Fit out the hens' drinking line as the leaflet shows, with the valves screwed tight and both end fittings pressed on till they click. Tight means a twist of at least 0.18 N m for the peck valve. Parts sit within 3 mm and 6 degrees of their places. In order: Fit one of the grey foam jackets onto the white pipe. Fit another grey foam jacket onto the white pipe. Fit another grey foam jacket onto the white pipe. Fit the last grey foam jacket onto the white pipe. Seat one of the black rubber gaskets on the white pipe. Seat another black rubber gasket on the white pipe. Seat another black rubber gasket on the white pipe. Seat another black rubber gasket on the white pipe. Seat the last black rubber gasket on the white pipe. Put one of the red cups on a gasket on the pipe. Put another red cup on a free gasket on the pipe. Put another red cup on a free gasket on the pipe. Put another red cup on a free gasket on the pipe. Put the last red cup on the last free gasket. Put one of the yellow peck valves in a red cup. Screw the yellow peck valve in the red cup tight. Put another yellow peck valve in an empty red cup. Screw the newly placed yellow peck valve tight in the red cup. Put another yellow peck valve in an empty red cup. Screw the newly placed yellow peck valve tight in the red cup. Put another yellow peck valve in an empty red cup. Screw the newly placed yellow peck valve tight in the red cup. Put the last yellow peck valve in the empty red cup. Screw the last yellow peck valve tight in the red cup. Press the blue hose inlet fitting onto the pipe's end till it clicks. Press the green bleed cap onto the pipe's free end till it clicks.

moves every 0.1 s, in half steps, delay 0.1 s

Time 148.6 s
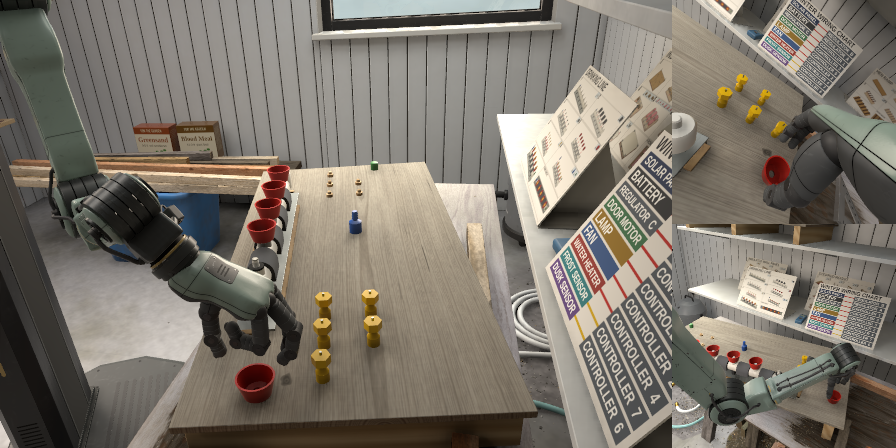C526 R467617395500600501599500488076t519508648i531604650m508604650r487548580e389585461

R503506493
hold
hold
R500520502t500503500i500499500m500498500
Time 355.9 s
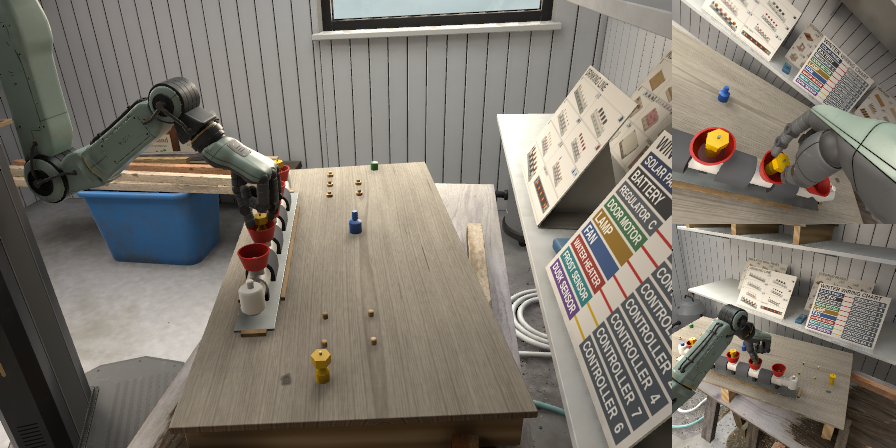C526 R461602477500600500597500475000t503542648i535568650m508554584r486550574e356583501

Rt512505499i493495498
Rt514505498i493495497
Rt515505498i492495497
Rt516506499i493494498
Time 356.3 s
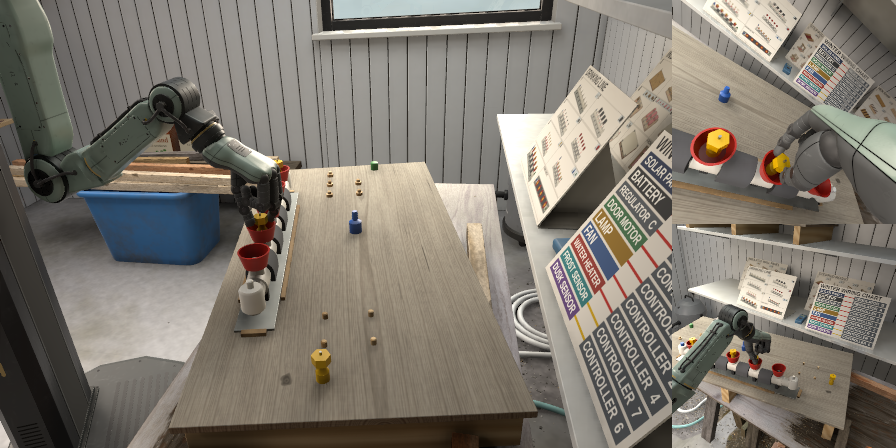C526 R461602477500600500597500475005t505539648i530572650m508554584r486550574e356583501

Rt517507499i495493498
hold
Rt512505499i499494498
Rt509498500i499501499
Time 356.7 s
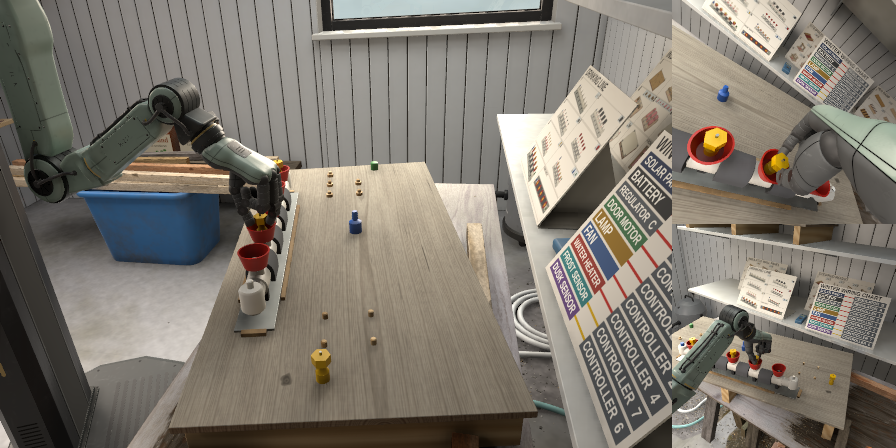C526 R461603476500600499597500475008t511537648i522574650m508554584r486550574e356583501

Rt509494501i499505500
Ri499505500
Rt504498500
Rt499499500i500501500
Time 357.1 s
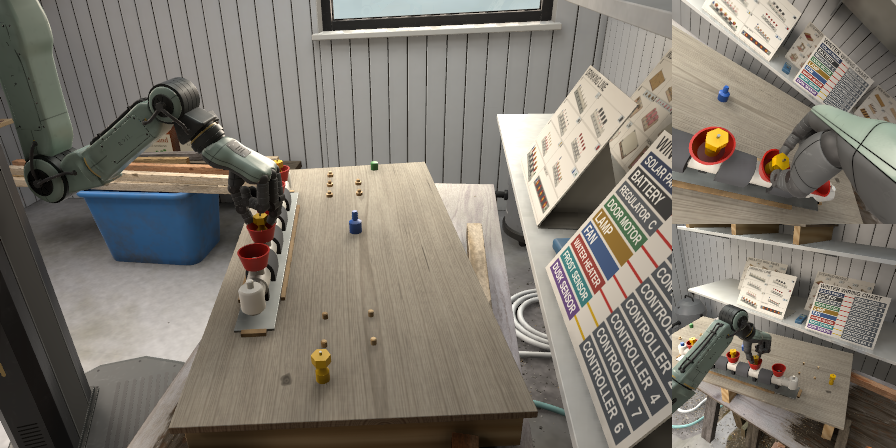C526 R461602477500600499597500475015t520532649i521578650m508554584r486550574e356583501

Ri501500500
Rt501500500i499500500
Rt500501500i499501500m500500502r500499502
Rr500498505
Rm499500503
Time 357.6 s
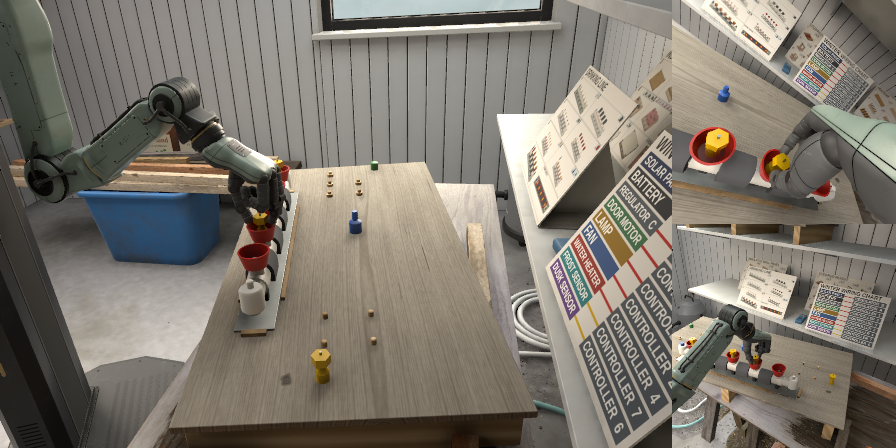C526 R461602477500600499597500474017t520531648i520579650m508554584r486550575e356583501

R500500500500504500500t499502500i500498500m499499505
R500500500502512502500t500504500i501496500r500500501
R500500500502516502500t500504500m500499502
R500500500500518500500t500504500i500496500
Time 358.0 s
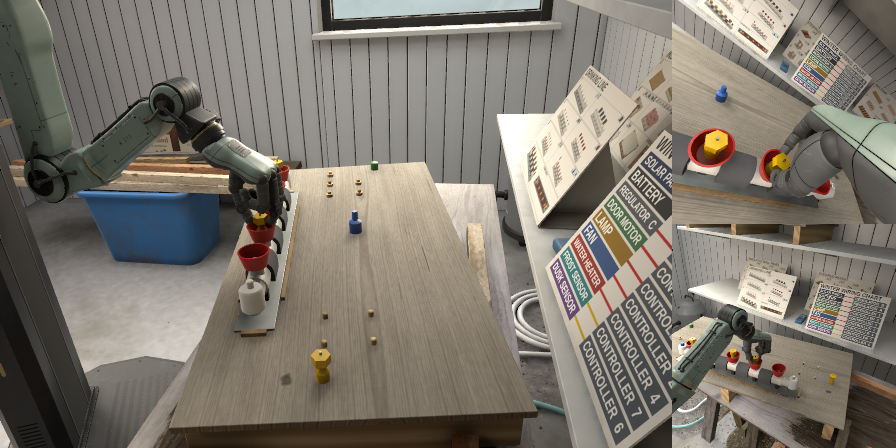C526 R461602477500600500595500470013t519533649i521579650m508553589r486548579e356583501

R500498500500516500500t500499500i500496500
R500498502500508500500t500501500i499500500
R500500500500508500500t501509498i501492498m500500499r500500499
R500500500500518500500t502519494i503483494m500500496r500500496
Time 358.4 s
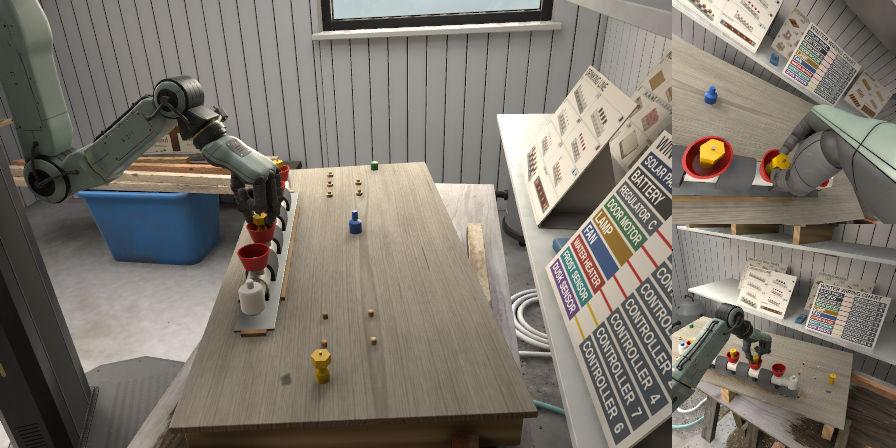C526 R461602477500600501592501460011t519534649i521576650m508552589r486548580e356583500

R500500500500530500500t503525491i504476491
R500500500498536500500m500500496r500500496
R500498500498538500500t505524492m500500496r500500497
R500498498500538502500m500500496r500500497
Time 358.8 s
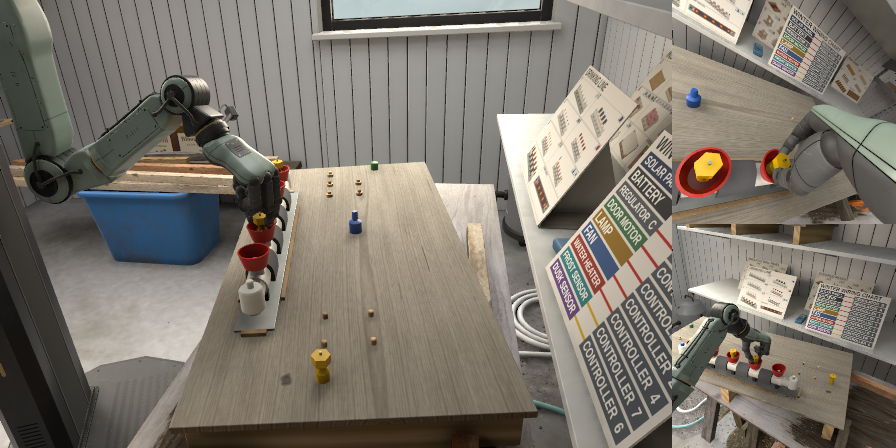C526 R461602477500600500582500443008t516537648i521574649m508552585r486548575e357583500

R499500496500538502500t509524493m500500496r500501497
R498500498500540502500
R498498498498538502500t512525492m500500496r500501497
R495500497498534502500
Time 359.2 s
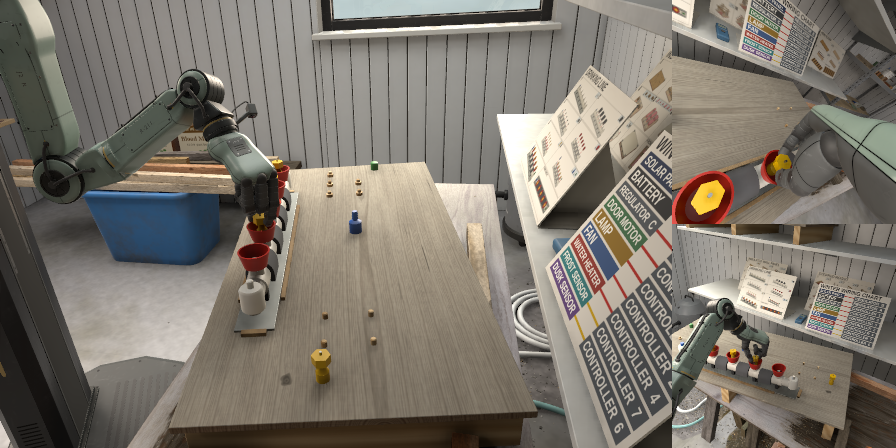C526 R461602477500600501562501422007t511537647i522573649m508553580r486549571e362583499

R495498497500526500500t516525492m500501497r500501497
R495498497500514502500
Rt518525492i502480492r500502499
Rt519526492i502480493m500501499
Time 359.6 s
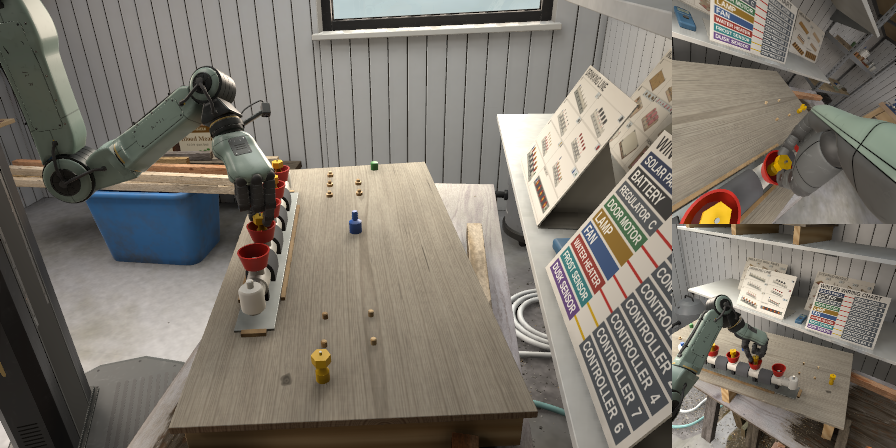C526 R462602477500600501547500412007t510537647i522573649m508553577r486550568e366583499

hold
R498500500500500500500t520526492
hold
Rt522526492
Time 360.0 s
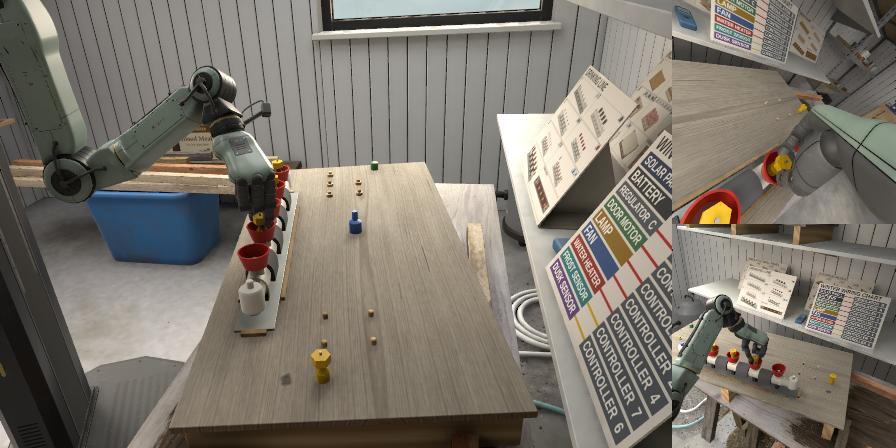C526 R462602477500600500548500412008t510537647i522573649m508554576r486552568e366583499

hold
R500500500500500500500
hold
hold
hold
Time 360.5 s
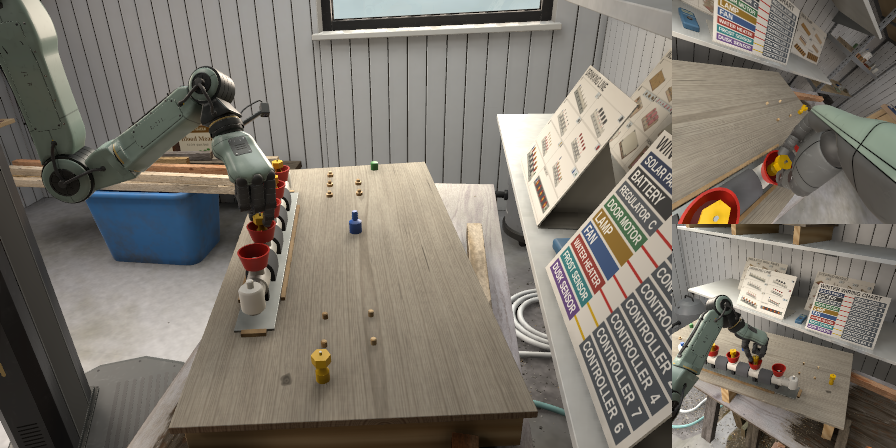C526 R462602477500600501549500413008t511536648i522573649m508554576r486552568e365583499

R498500498500494502500t514521494i501486495
R496498499500482502500t506507499i500495499
R494498499498474500500t500499500i500501500
R496500499498474500500
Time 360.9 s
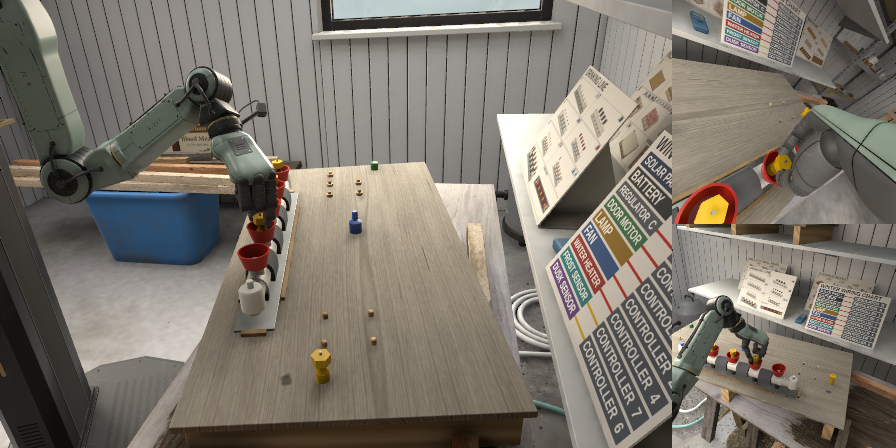C526 R462602477500600501556501417009t511536648i522574650m508554576r486552568e364583499

R496500499500484500500t499499500
Rt499499500i500500499
Rt500497500i500501500
Rt503494500i499506500m500499504r500499503
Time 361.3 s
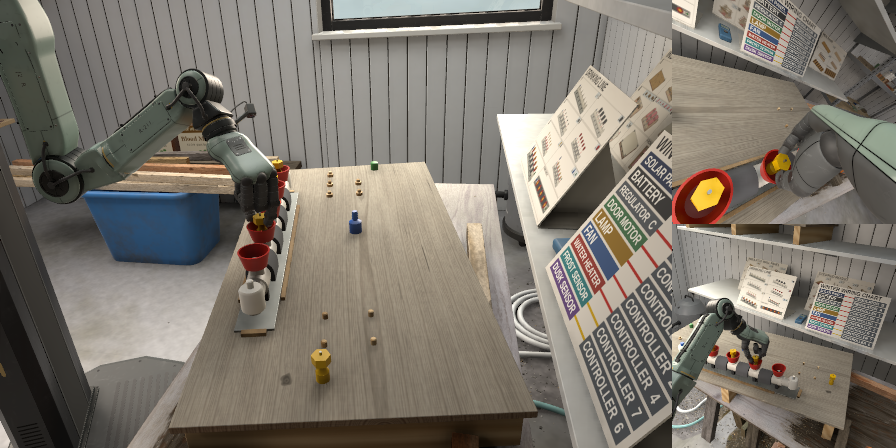C526 R461602477500600500566500425012t511535648i522576650m508554576r486552568e361583499

Rt506493500i498510500m500498508r500499506
Rt506495501i498508500m500498509r500499506
Rt505498501i499503500m500499508r500499506
R500494500t503498500i499501500m500500503r500498505
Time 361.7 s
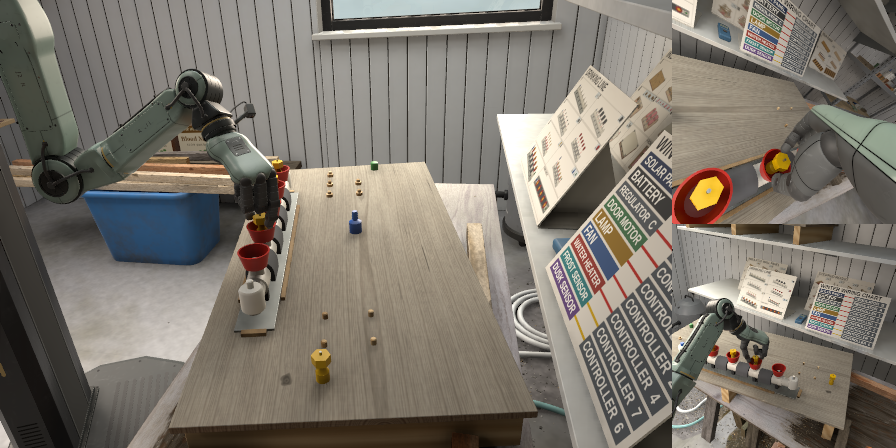C526 R461602477500600500566500425022t516528648i520585650m508552583r486551573e360583499

R500480500t502497500i500503500m500500503r500498504
R502468500r500499503
R502464498m500501502
R508468482500496500500t500499500
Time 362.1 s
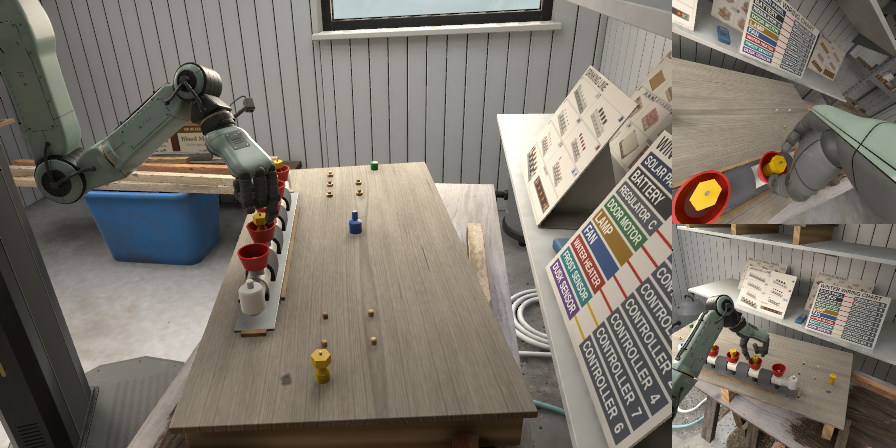C526 R461598477500600500566500425026t519525649i520588650m508552588r486548579e363583499

R519476450500488500500m500500501
R527488428500480500500m500500501
R530498423500472500500
R527506428500466500500
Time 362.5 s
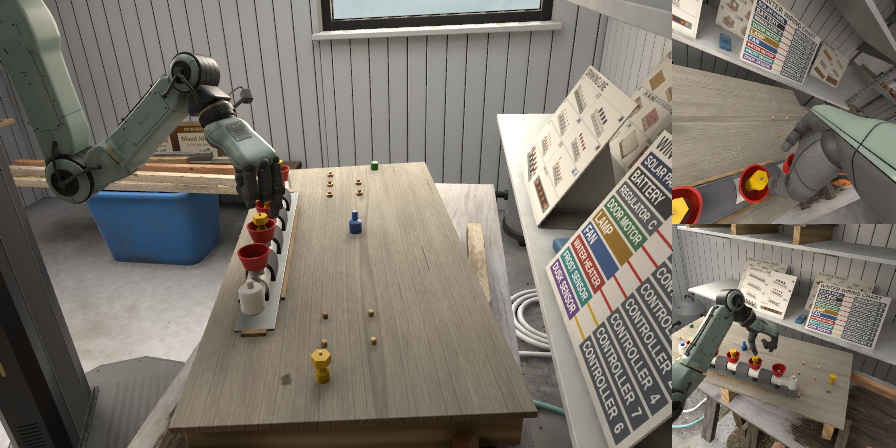C526 R465593468500600501572501431028t519524648i520589650m508552589r486548580e369583498

R524510435500462498500
R523514439500462498500
R523514439500464498500
R523514439500464498500
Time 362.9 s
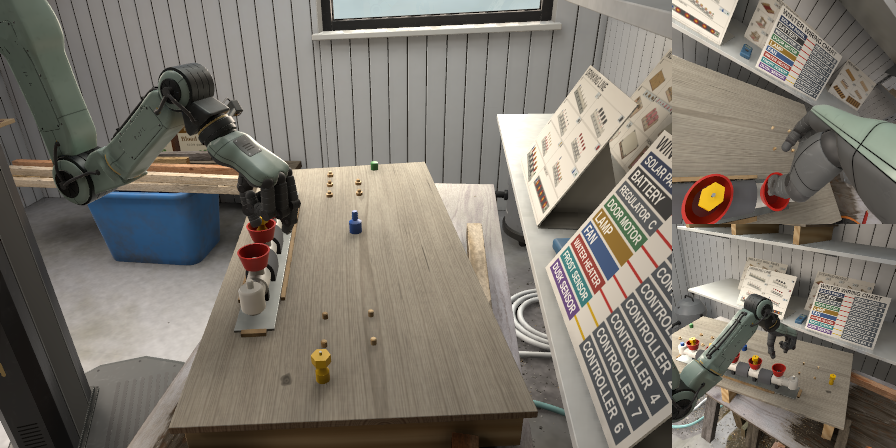C526 R470595453499600501589501454028t519524648i520589650m508552590r486548580e375582493

R523514441500464498500
R523514441500464498500
R521516440500464498500
R521516440500464498500
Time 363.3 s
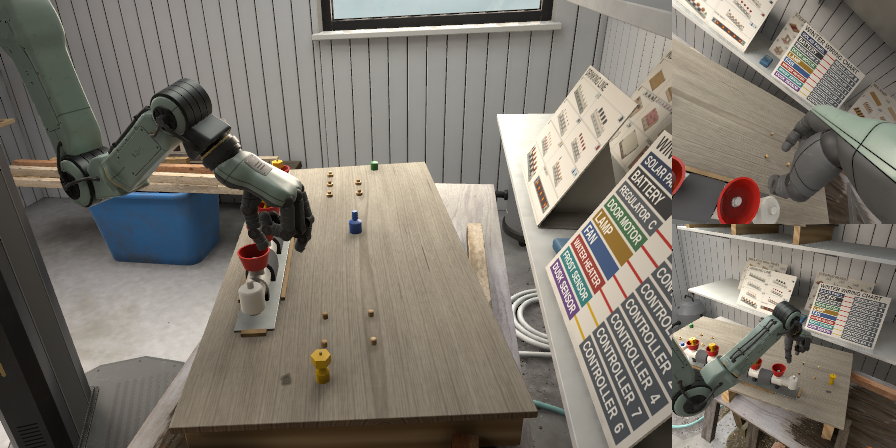C526 R475598439499600501598501481028t519524648i520589650m508552590r486548580e383580484

R523516439500466498500
R523516439500466498500
R523516441500464500500
R523516441498464500500
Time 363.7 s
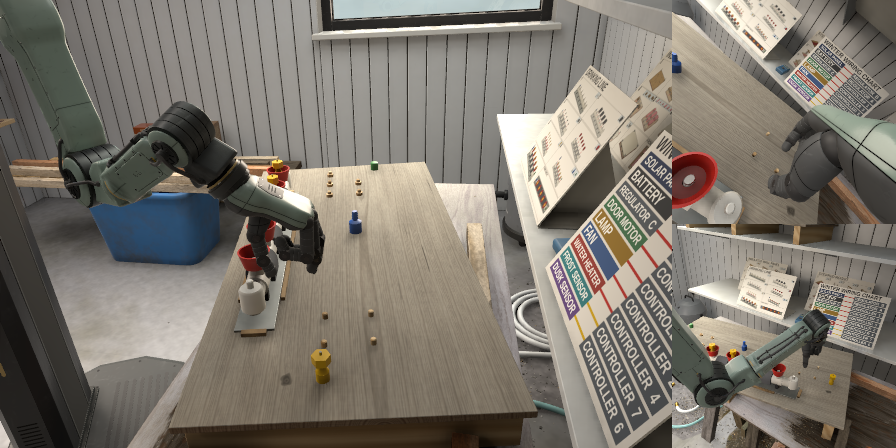C526 R480602426500600501600500508028t519524648i520589650m508552590r486548580e391575472

R521516442498464498500
R521518442500468498500
R520518444500474498500
R520520446500478500500
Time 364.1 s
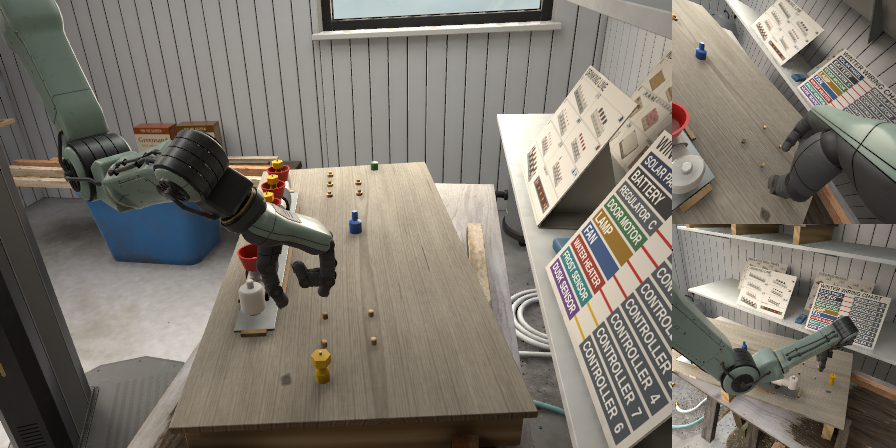C526 R485606413499600501594500535028t519524648i520589650m508552590r486548580e401566458

R519522448500482500500
R519528450498490498500
R515530460498496498500
R508518480
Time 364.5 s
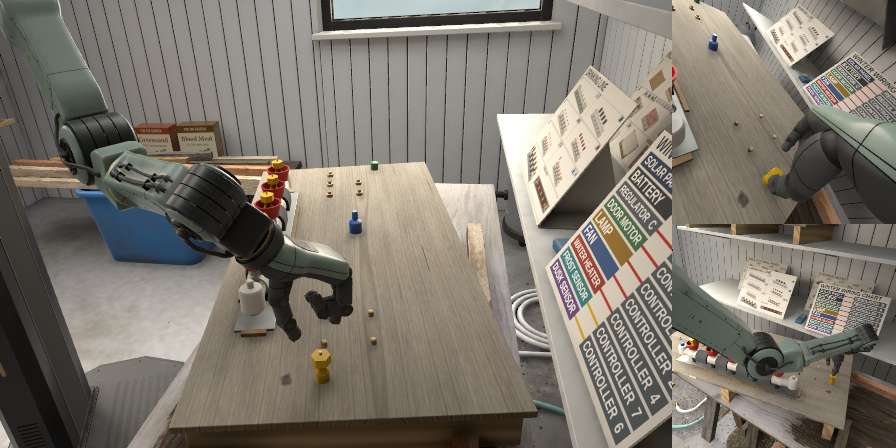C526 R490612401499600501588500548028t519524648i520589650m508552590r486548580e409554446

R501504496
hold
hold
R500522500500498500500t500502500i499498500
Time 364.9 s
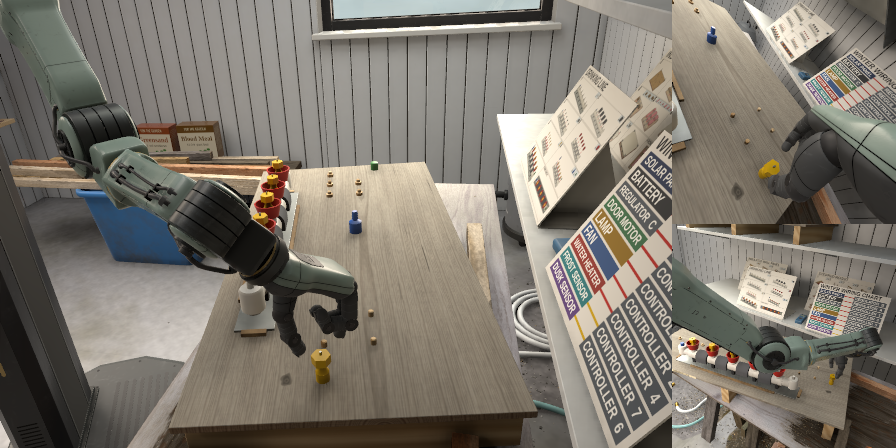C526 R491614398500600501587500548028t519524648i520589650m508552590r486548580e410551443

R500542500500496500500t500505500i499496500
R500540500i500496500
R500528500t500504500i500495500
R500512500t500503500i500496500
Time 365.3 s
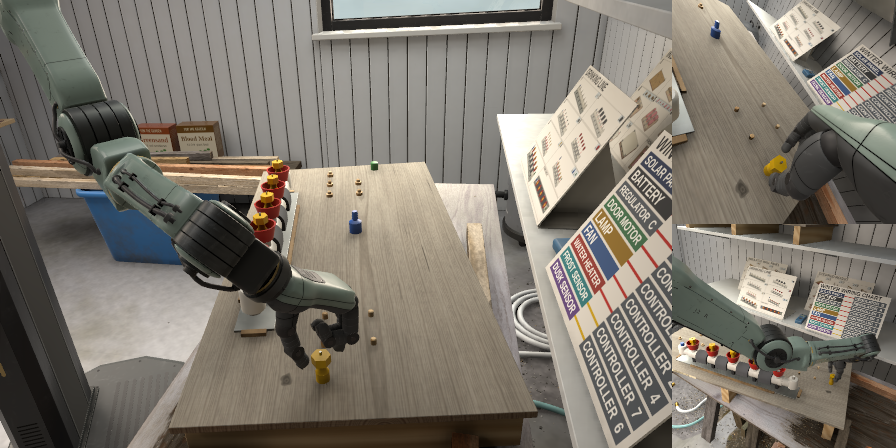C526 R491621398499600501587500550022t519528648i519586650m508552590r486548580e411549442

Rt500503500i500496500
R500500500t500504500i501495500
Rt500504500
Rt500504500i500495500
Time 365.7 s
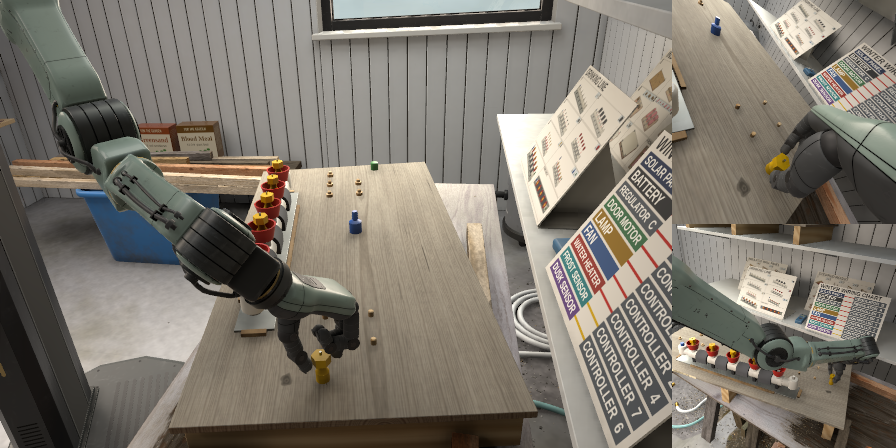C526 R491623398500600500587500550016t519532649i520581650m508552590r486548580e412549442

Rt500504500i500496500
Rt500504500i500495500
Rt500501500i500498500
Rt500506498i501494498m500500498r500500498
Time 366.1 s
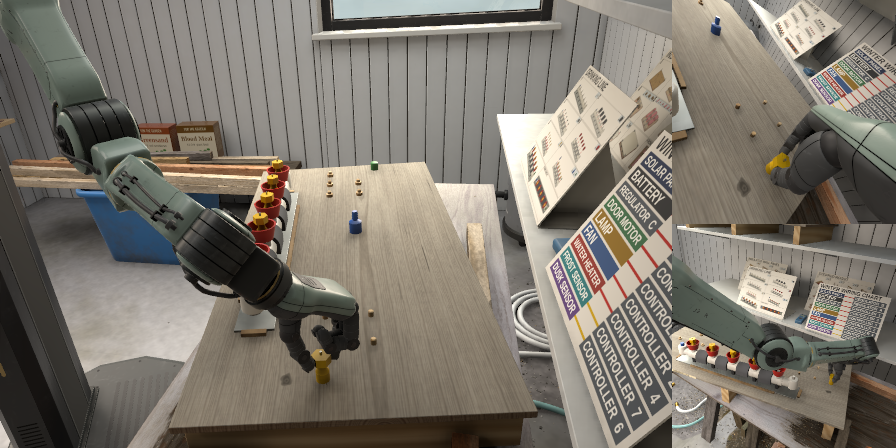C526 R491623398500600500587500550010t520535649i521577651m508552590r486548580e411549442

Rt501511497i502489497m500499496r500500496
Rt501512496i502489496
Rt501513497i502488497m500500496r500500496
R500496500t501512497m500500496r500500497
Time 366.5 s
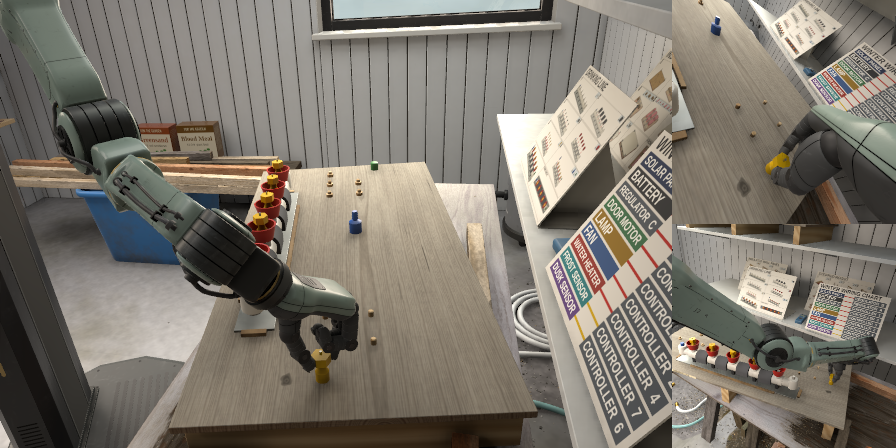C526 R491623398500600500587500550008t519536648i521575650m508552586r486548576e412549442

R500486500m500500496r500500497
R500472502m500500496r500501497
R496452509500502500500
R490440519500504500500t502512497m500500496r500501497
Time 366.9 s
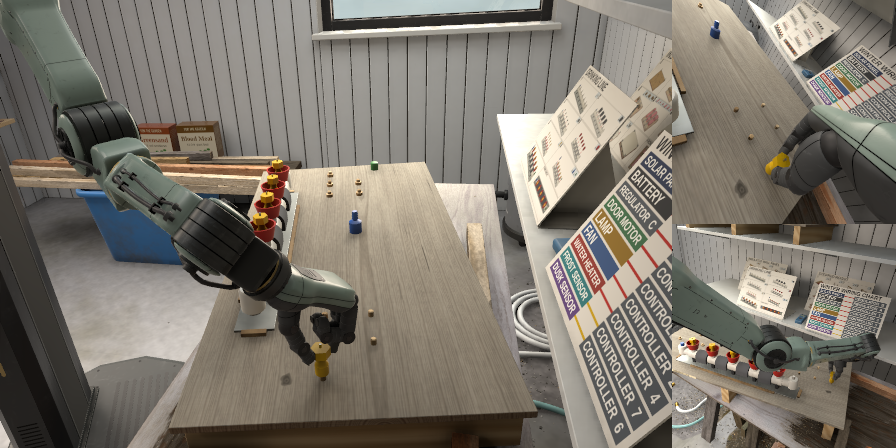C526 R491618398500600500587500550008t519537648i521576650m508552581r486549572e411550442

R482448531500506500500
R477458542500508500500m500501497r500501497
R474462547500508502500
R471466552502510502500
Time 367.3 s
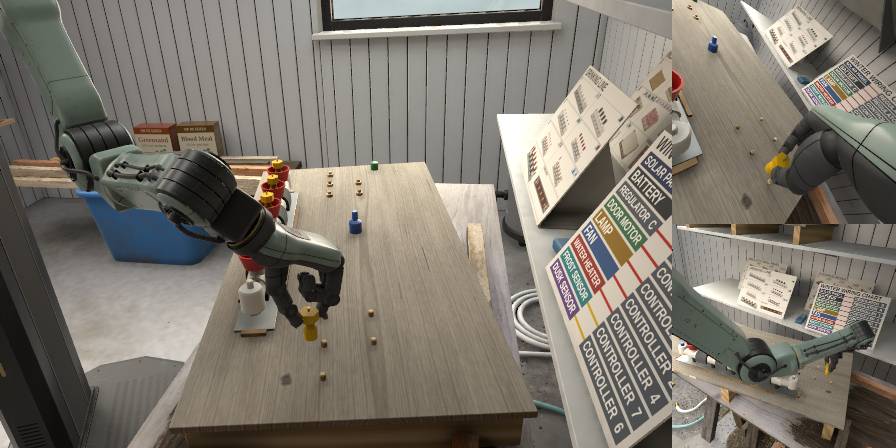C526 R487607406500600499589500545009t520537648i521575650m508553577r486550568e405559450

R466472559502512500500
R460474569502514500500
R456472576502516502500
R455470580502516502500
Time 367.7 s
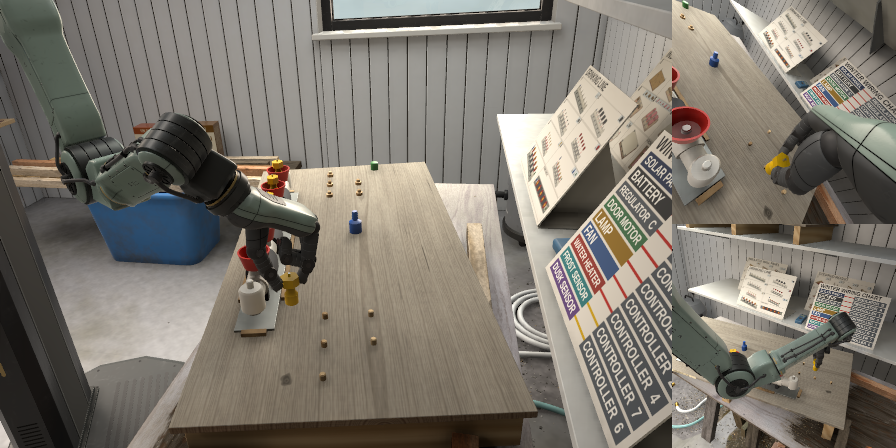C526 R479600419501600499593499536009t520537648i521575650m508553576r486551568e397569462

R453470583502516502500
R452470587502516502500
R452472587502514502500
R453478583500512502500
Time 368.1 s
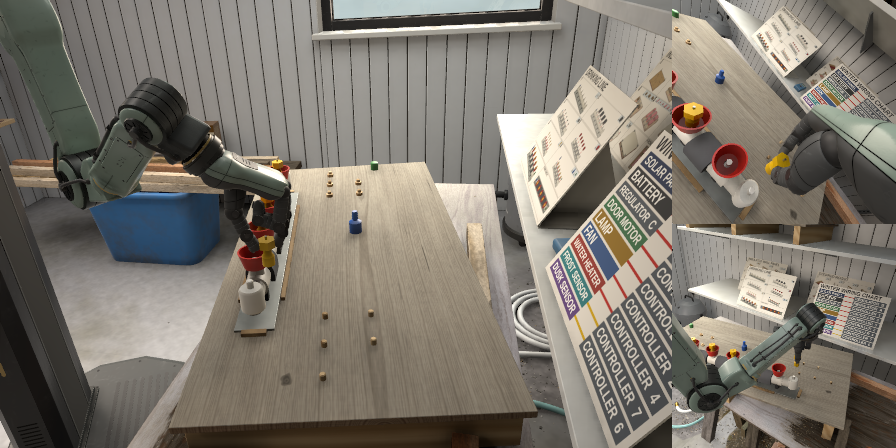C526 R468593438501600499597499523009t520537648i521575650m508553576r486551568e386577476

R462498566
R474514547502502502500
R487512524
hold
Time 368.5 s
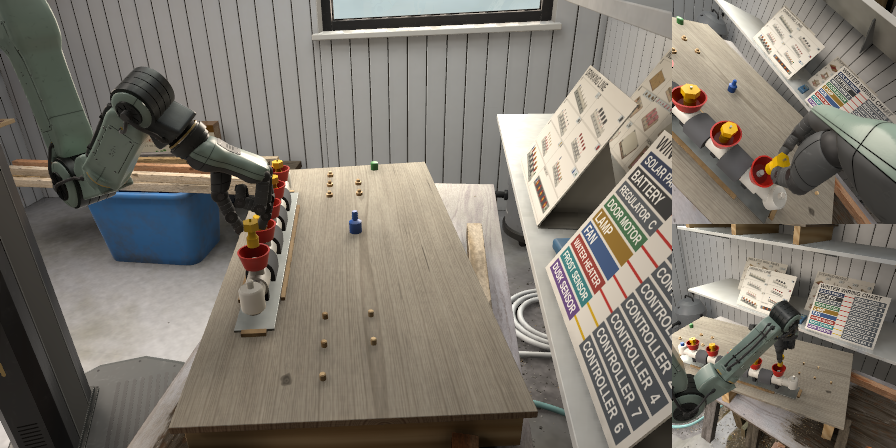C526 R461593451500600499598500519009t520537648i521575650m508553576r486551568e377581487

hold
hold
R500518500
R498532500
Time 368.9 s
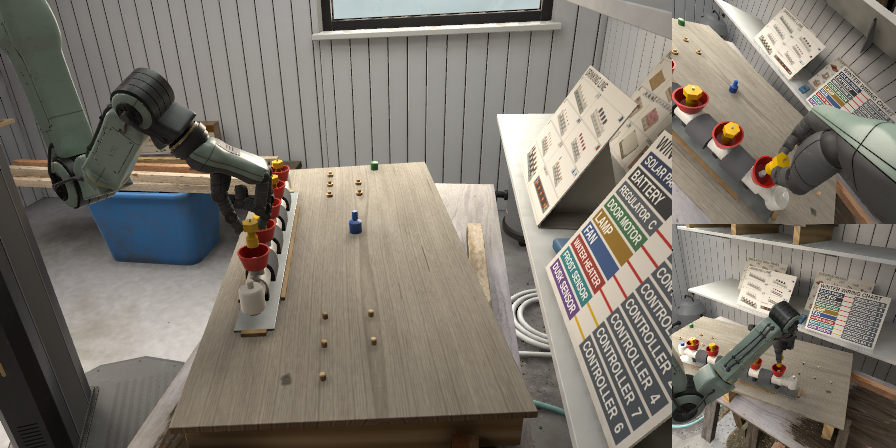C526 R461593451500600500598500519009t520537648i521575650m508553576r486551568e376581487

R498530500502500498500
R500522500
R500518500
R500516500498502500500
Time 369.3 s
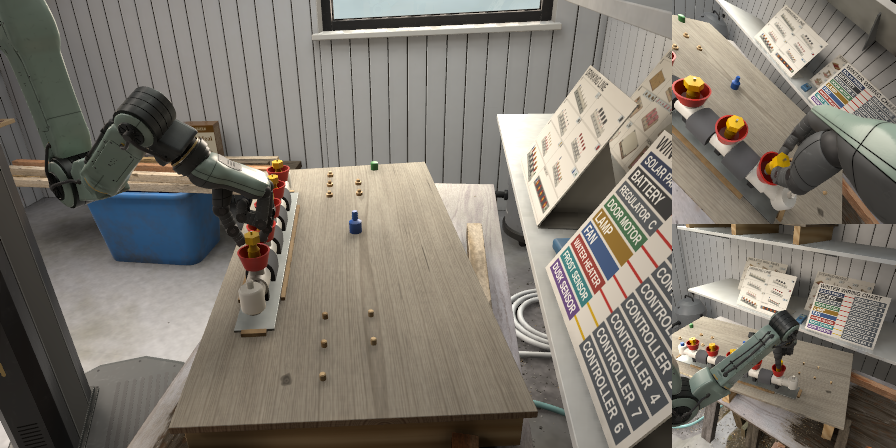C526 R461600451501600501598499519009t520537648i521575650m508553576r486551568e373582489

R500510500498508500500
R500502500500516500500
R500502500500526500500
R500502500500534500500
